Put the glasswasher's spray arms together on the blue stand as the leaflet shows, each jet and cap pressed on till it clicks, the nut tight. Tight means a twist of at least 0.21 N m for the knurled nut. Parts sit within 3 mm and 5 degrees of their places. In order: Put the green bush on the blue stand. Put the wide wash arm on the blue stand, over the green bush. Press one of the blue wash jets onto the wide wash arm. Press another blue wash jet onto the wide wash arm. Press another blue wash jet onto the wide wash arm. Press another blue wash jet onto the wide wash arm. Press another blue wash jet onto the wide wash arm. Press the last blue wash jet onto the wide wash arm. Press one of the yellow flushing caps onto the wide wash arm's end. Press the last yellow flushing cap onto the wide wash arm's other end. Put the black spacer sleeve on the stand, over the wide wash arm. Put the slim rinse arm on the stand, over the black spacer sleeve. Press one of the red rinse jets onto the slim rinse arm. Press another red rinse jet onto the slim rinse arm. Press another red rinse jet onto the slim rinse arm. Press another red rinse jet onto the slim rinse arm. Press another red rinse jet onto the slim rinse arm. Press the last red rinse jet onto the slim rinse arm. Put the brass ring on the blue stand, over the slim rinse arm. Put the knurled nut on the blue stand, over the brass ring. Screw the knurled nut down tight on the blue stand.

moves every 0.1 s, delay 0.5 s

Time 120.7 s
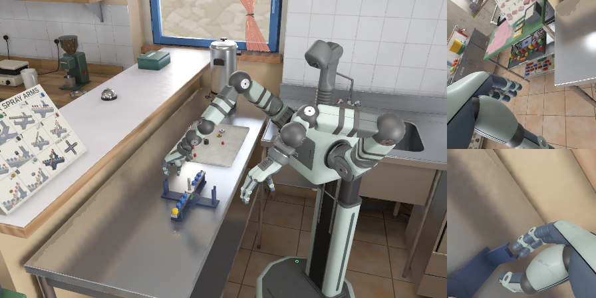C529 R450718592499600500402499520032t513517605i520561606m505562605r492534556e523625610 L530662476499600500591501542080t513510603i518411604m503411605r489410602e621616486

R500502554500502500500
R500503554500502500500
R501505554500502500500
R500506554500502500500
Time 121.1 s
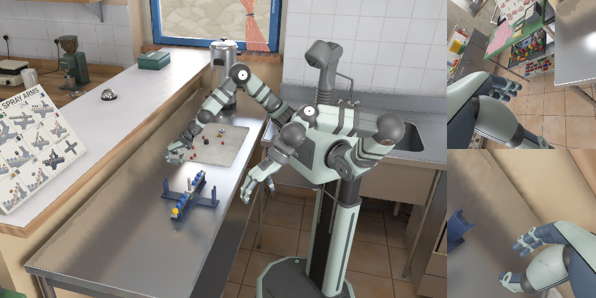C529 R450718615499600500403499523032t513517605i520561606m505562605r492534556e523621625 L530662476499600500591501542080t513510603i518411604m503411605r489410602e620616486

R500508553500502500500
R500510552500502500500
R501514550500502500500
R501517548
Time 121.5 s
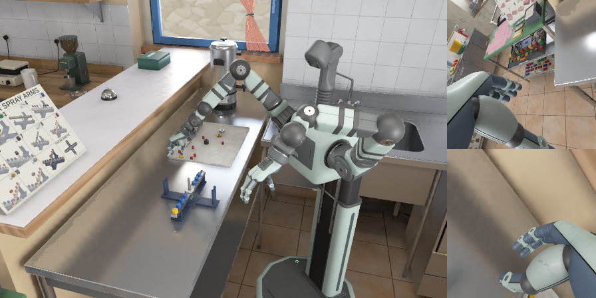C529 R450719637499600500403500525032t513517605i520561606m505562605r492534556e524621640 L530662476499600500591501542080t513510603i518411604m503411605r489410602e620616486

R501520540500502501500
R500521530
R501521519
R501517509
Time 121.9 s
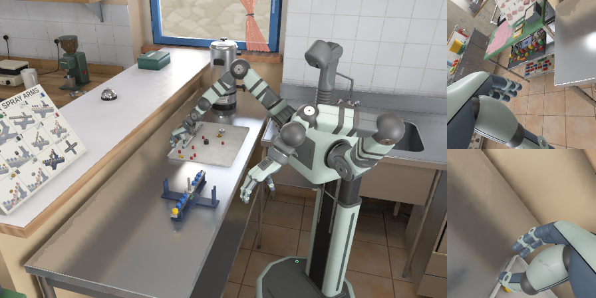C529 R450724662500600499404500528032t513517605i520561606m505562605r492534556e525626656 L530662476499600500591501542080t513510603i518411604m503411605r489410602e620616486

R501510503501501500500
hold
hold
hold
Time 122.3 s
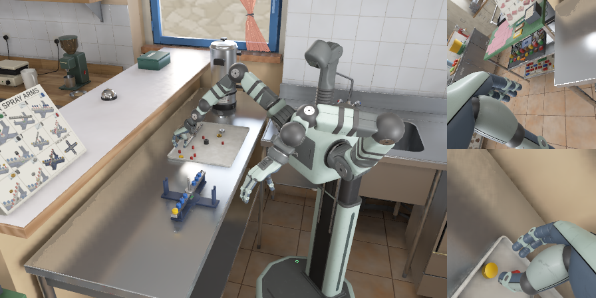C529 R451733676499600499405500530032t513517605i520561606m505562605r492534556e523633663 L529662476499600500591501542080t513510603i518411604m503411605r489410602e620616486

hold
hold
R502499499
R502498498
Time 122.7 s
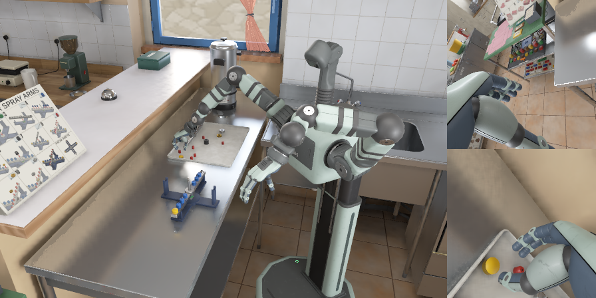C529 R450736677500600500405499531032t513517605i520561606m505562605r492534556e522635663 L529662476499600500591501542080t513510603i518411604m503411605r489410602e620616486

hold
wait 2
R500509498
R499519497
R500522497
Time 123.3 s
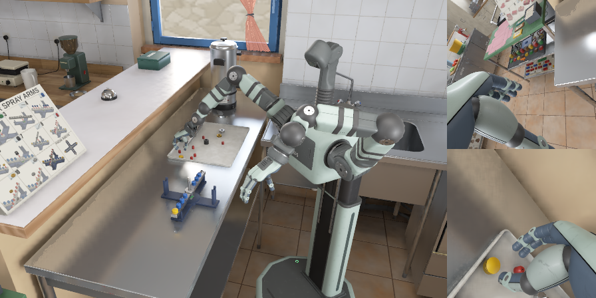C529 R451736676499600500405499531032t513517605i520561606m505562605r492534556e522635663 L529662476499600500591501542080t513510603i518411604m503411605r489410602e620616486

R500518499t500503500i500497500m500499501
R501514500t500506500i500494500m500496501
R502510500m500495500
R502505499t500506500i500494500m500494500
Rt500505500i500494500m500494500
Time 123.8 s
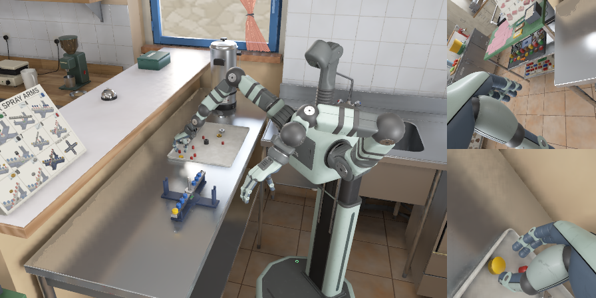C529 R450740676500600500405500531032t513517605i520561606m505562605r492534556e520638663 L530662476499600500591501542080t513510603i518411604m503411605r489410602e620616486

R501499500t499500500i500494500m500494500
Rt500502499i500497499m500499499
Rt500507498i499497499m500498499r500500499
Rt501514496i499497498m500498498r500500498
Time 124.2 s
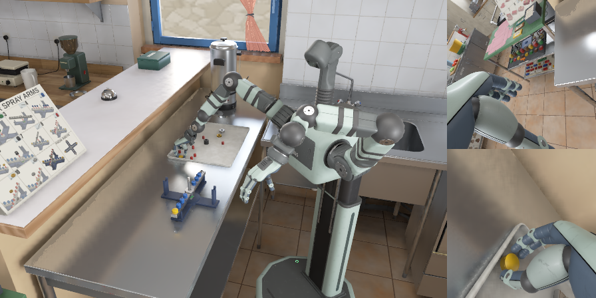C529 R450746675500600500405500531024t513521605i520557606m505559606r492534556e518642663 L529662476499600500591501542080t513510603i518411604m503411605r489410602e620616486

R501498500t502515496i499494498m500495498r500500497
R502490498
R504481494t502512497r500500498
R509473486500501501500t501511497i499493498r500500498
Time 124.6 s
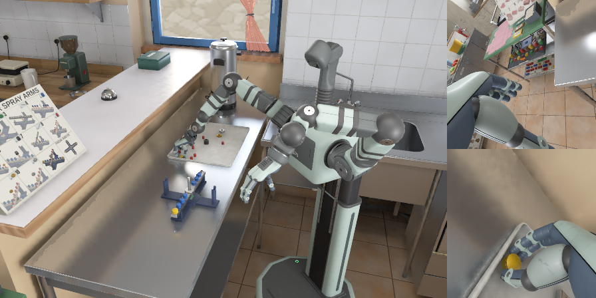C529 R450747675499600500405499531020t512521605i520553606m505554606r492534556e517643663 L529662476499600500591501542080t513510603i518411604m503411605r489410602e620616486

R514470478500502500500r500500498
R519469469500503500500e514470486
R523471461500503500500r500500498
R526475457500504500500
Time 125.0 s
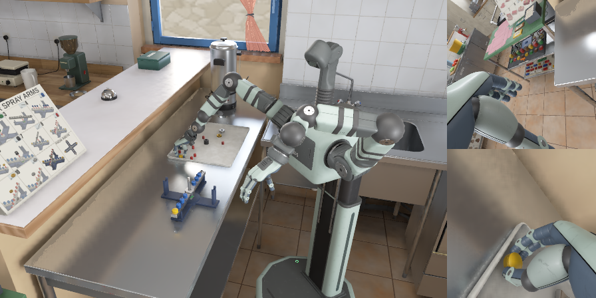C529 R450744675499600500405499531017t513525604i520554605m506555605r492534553e519640663 L529662476499600500591501542080t513510603i518411604m503411605r489410602e620616486

R527478456501504500500
R528482455501504499500m499494498r500501498
R528485454500504499500
R528489455500504500500
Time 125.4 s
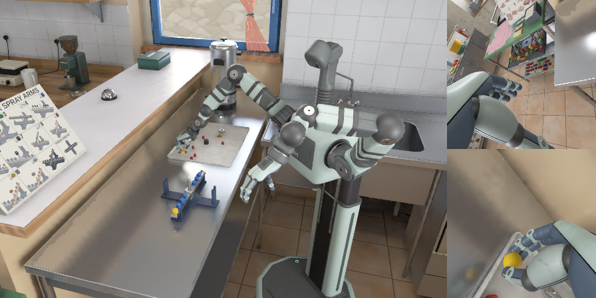C529 R456733664499600500406499534017t513525604i520553605m506555605r492534551e525627657 L530662476499600500591501542080t513510603i518411604m503411605r489410602e620616486

R527494456500504500500
R524501460500503500500r500501499
R520508467500503500500
R513513479
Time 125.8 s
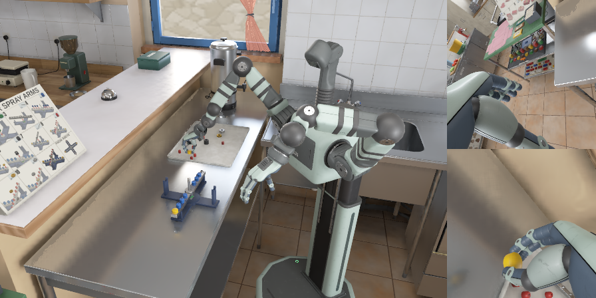C529 R467724645499600501408499539017t513525604i520553605m505555605r492534549e529617644 L530662476499600500591501542080t513510603i518411604m503411605r489410602e620616486

R508514489
R504510497499501499500
hold
hold
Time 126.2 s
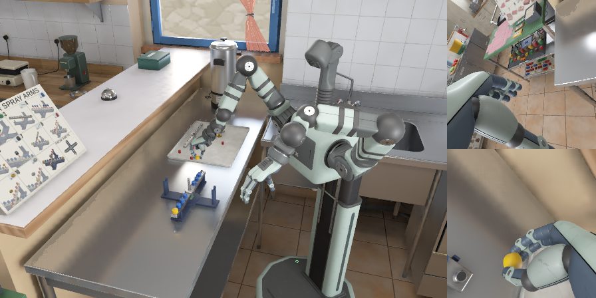C529 R476722629499600501410498543017t513525604i520553605m505555605r492535548e530615631 L530662476499600500591501542080t513510603i518411604m503411605r489410602e620616486

hold
hold
hold
R500500501
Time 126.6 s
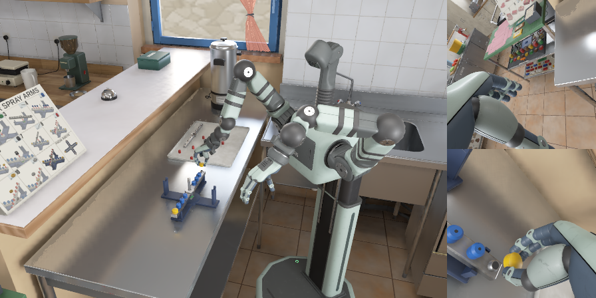C529 R480728622499600501411499545017t513525604i520553605m505555605r492536547e528617623 L529662476499600500591501542080t513510603i518411604m503411605r489410602e620616486

hold
R500500501
hold
hold
R501504497500500501500
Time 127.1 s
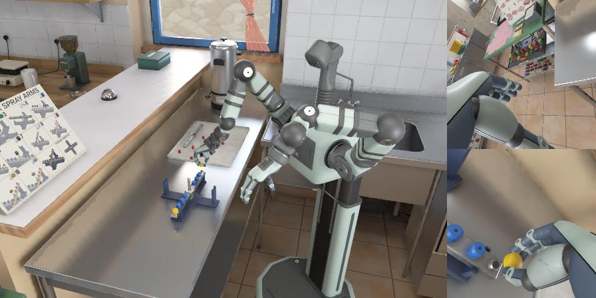C529 R480728623499600500411499546017t513525604i520553605m505555605r492536547e528617623 L530662476499600500591501542080t513510603i518411604m503411605r489410602e620616486

R502509493
R502511494
R501510497
R501507501
R501505501
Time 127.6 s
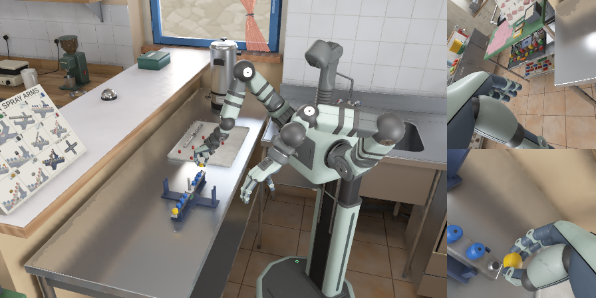C529 R479728623499600500411499546017t513525604i520553605m505555605r492536547e527618622 L530662476499600500591501542080t513510603i518411604m503411605r489410602e620616486

R501504501
R501504501
R501503501
R501503501
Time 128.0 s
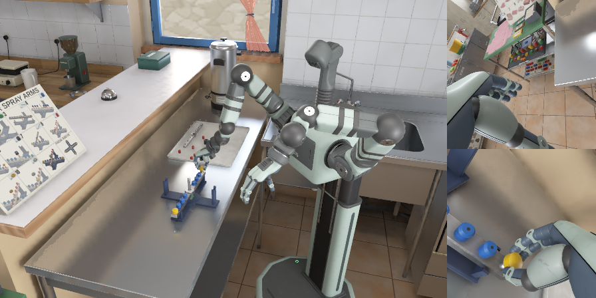C529 R480733620499600500411499546017t513525604i520553605m505555605r492536547e524621619 L530662475499600500591501542080t513510603i518411604m503411605r489410602e620616486

hold
hold
hold
hold
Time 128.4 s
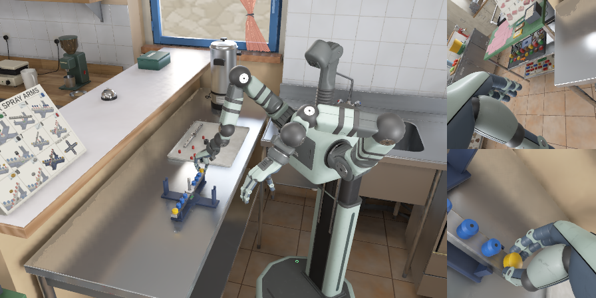C529 R480734621499600500411499546017t513525604i520553605m505555605r492536547e523622619 L530662476499600500591501542080t513510603i518411604m503411605r489410602e620616486

Rt501509498i499495499m501496499
Rt500503500i500498500m500499500
Rt500499500i500501500m500501500
hold
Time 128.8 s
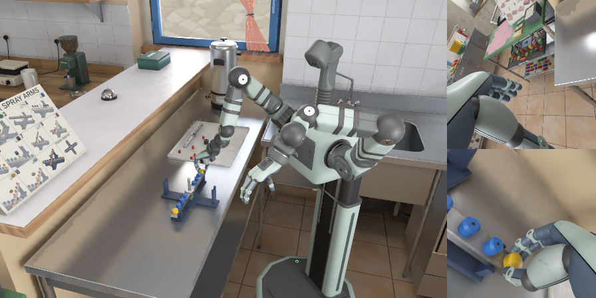C529 R480735621499600500411499546017t513525604i520553605m505554605r492536547e522623618 L530662476499600500591501542080t513510603i518411604m503411605r489410602e620616486

Ri500501500m500501500
Rt500499500i500501500m500501500
Rt500497500i500503500m500503500
Rt500494500i500507500m500506500r500499502
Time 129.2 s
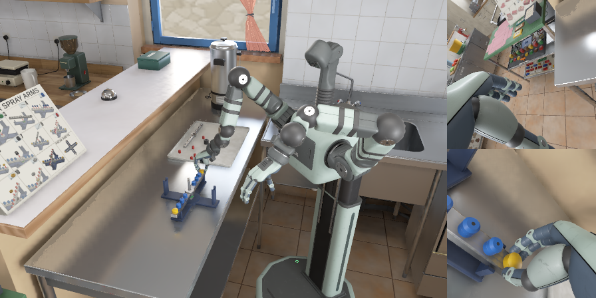C529 R480735621499600500411499546019t513523605i521554606m505555606r492536547e522623618 L530662476499600500591501542080t513510603i518411604m503411605r489410602e620616486

Rt500495500i499506500m500505500r500499504
Rt500497500m500503500r500498506
Rr500499505
Rr500499504
